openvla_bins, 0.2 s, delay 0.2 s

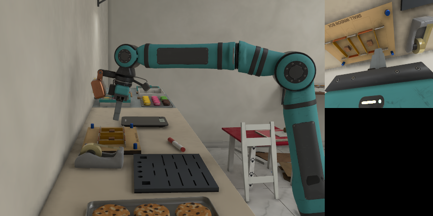R -168 32 1196, -22 96 18, 11 21 -97, 0. Base. Camera 404, 3 -98 -20

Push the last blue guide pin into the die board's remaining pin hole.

106 143 116 126 123 150 0 128 128 128
